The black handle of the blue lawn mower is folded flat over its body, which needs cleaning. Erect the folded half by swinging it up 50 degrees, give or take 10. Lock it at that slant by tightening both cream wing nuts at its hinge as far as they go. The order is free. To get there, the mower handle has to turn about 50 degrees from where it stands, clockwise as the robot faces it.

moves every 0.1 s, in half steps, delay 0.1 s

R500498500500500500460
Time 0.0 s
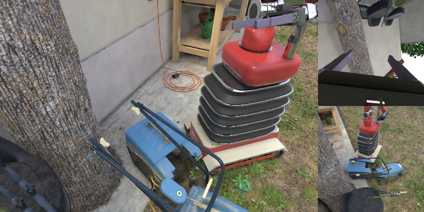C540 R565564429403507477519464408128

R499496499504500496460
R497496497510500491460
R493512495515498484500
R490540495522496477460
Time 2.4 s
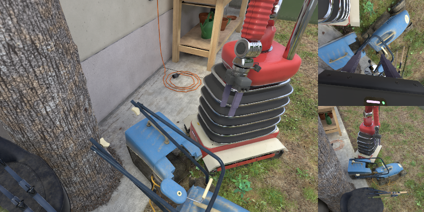C540 R571663429487597480517482403070

R505604493475510469500
R502602493472512472500
R495600491470514479500
R489598494470516484500
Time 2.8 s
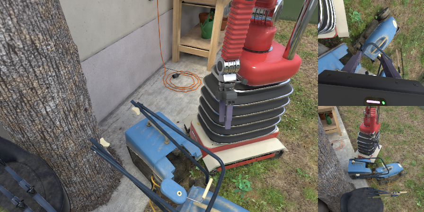C540 R572685428505593463504463407070

R483596496468518491500
R477594499469520499500
R473592503469520504500
R471586507473518509500
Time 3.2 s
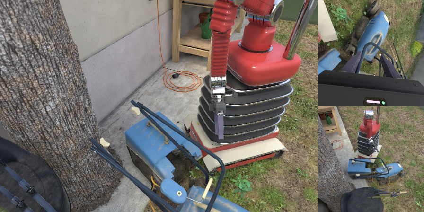C540 R568704427504583444491444417070

R471576510475516512500
R477558510481514512500
R484540509487510509500
R491518505494506505500
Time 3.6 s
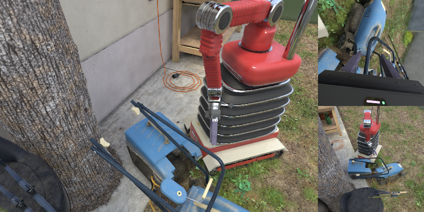C540 R563719429492573432487432428070

hold
hold
hold
hold
hold
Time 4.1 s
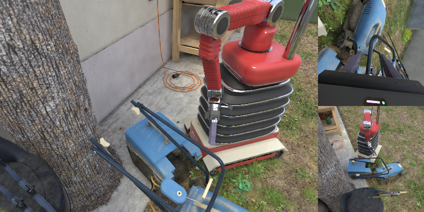C540 R562720430490572431487430429070

R501496499
hold
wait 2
R486510494
R474524486
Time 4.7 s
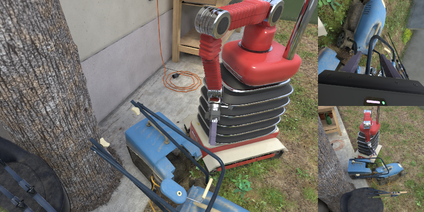C540 R562720429490572431487430429070

R473542468500498500500
R485552451500498500485
R493552447
R496542457500500500470
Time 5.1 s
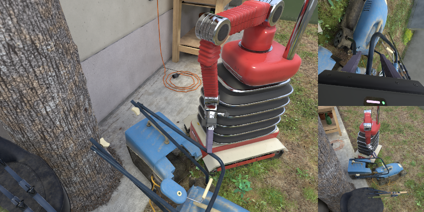C540 R558729422491572431488430429070

R497530470
R497518479
R499508490
hold
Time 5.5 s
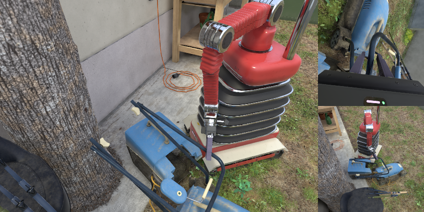C540 R557735416491572431488430429040

hold
R500498500500500500460
hold
hold
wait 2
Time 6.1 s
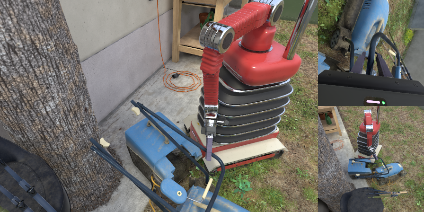C540 R557736416491572431488430429034

hold
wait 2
R500494500
R504478496497500497500
R512458492495500491500
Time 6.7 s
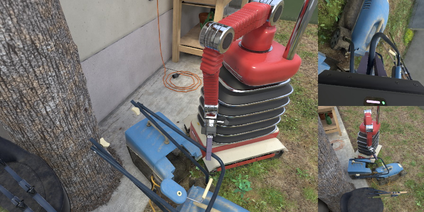C540 R557736416491572431488430429020

R519428488489500485500
R519400485485502481500
R521378484484504477500
R519350491483504472500
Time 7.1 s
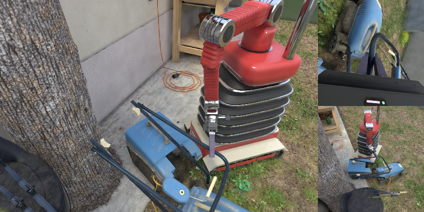C540 R561725414498569428482428432020

R515342492480502469500
R509346495479502471500
R503372489480502472500
R500372492480502472500
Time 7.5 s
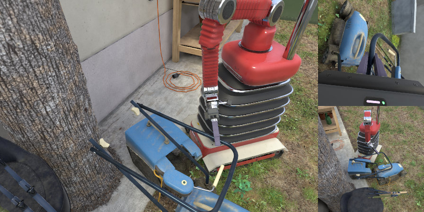C540 R565700413509561421468427440020

R494350503479502471500
R488340511480502469500
R481348512480504469500
R477360510480502472500
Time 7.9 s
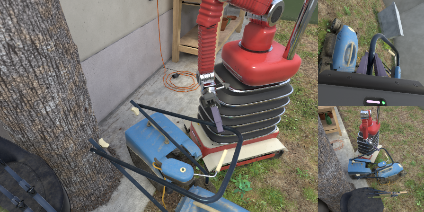C540 R564676413519550415455428447020

R472360514479502471500
R467364517480504469500
R464374520483504472500
R465388518483504475500
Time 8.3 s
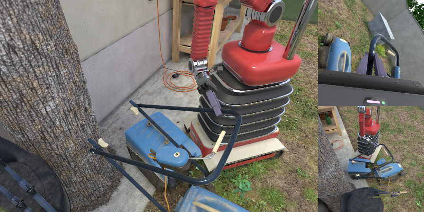C540 R559653416527537411443432455020

R471408516484502479500
R478428512487502482500
R485452508491502487500
hold
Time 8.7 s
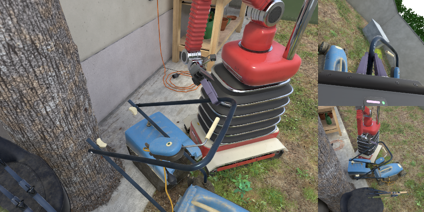C540 R554639418530528409436435459020

hold
hold
hold
R500496497495504494530
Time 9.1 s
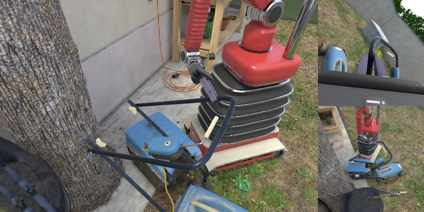C540 R553639419530528409436435459020

hold
hold
R500496497
hold
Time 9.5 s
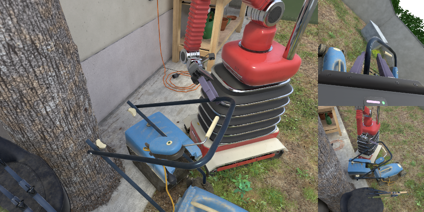C540 R553638418530526408435435461047

hold
R500500506
R493492525
R484480547
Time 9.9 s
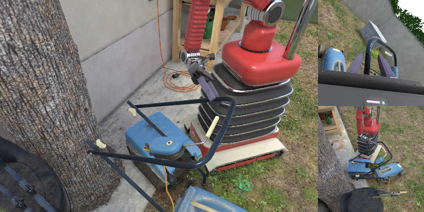C540 R553638419529525408434436462050

R472456561500502503500
R456438562501504507500
R434446547499508517500
R414470524500514527500
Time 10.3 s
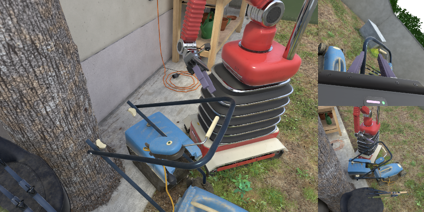C540 R546629430526526407435434463050

R401490507501516534500
R398500501503518536494
R398506498503518536500
R398512498503518536500
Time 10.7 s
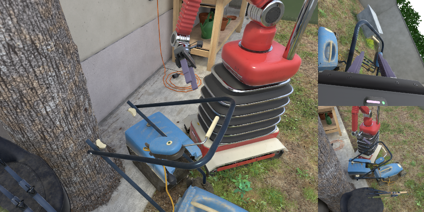C540 R527628432510531405448421469050

R395514498505518536500
R395516498508518536500
R393518498508518536500
R390522498508518536500
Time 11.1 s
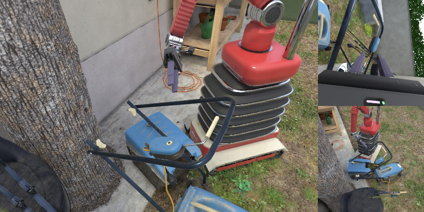C540 R506631432491535407465411470044

R388528499511518536500
R388530496513516535500
R387536495514516533500
R388542493514516530500
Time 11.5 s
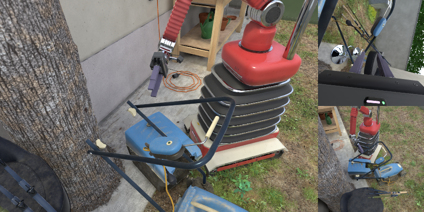C540 R484637432473537411484407466044

R391548494516516529500
R394552491514514528500
R400560488514514525500
R406566486513512520500
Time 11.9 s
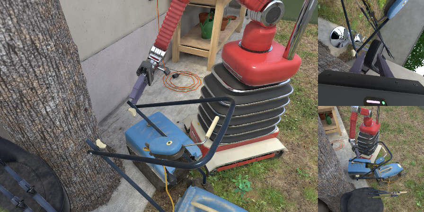C540 R462647431458539418498409458044

R416574482512512519500
R422580479511510517500
R433590477509510513500
R442592475507508510500
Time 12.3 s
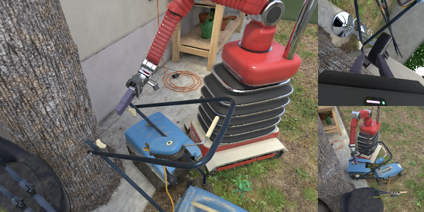C540 R445662427448540424506413450044

R457592474505506509500
R469584474
R481568479501502504500
R489548483
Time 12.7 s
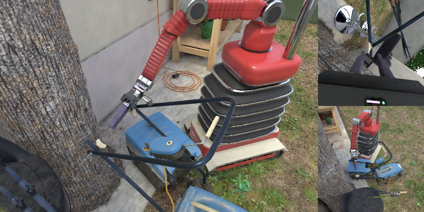C540 R436680422444540427509415447044

R496524490500502503500
hold
hold
hold
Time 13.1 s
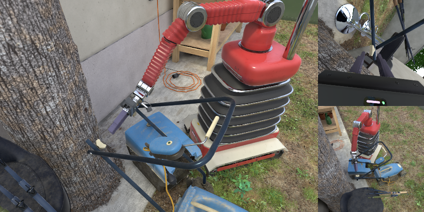C540 R435685421443539428510416447044

R491502487
R480508472
R471516459501498501500
R467518455
R468518456
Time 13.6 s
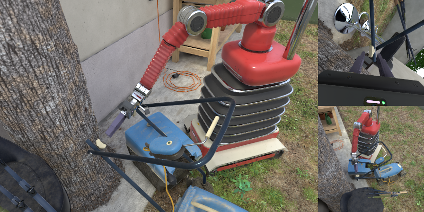C540 R432687416443539427510416447044

R472516460
R480512472
R485506481
R492500491
